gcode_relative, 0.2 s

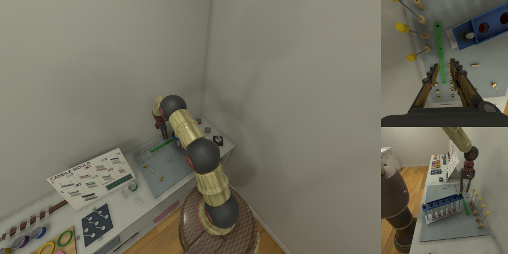R 716 -75 160, -1 -1 -100, -100 6 1, 33. Base. Camera 45 144 1057, 52 -39 -76, -60 -80 0

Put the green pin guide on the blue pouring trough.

G91 G1 X9.3 Y4.9 Z-42.5 A0.0 B0.0 C2.0 S32.9
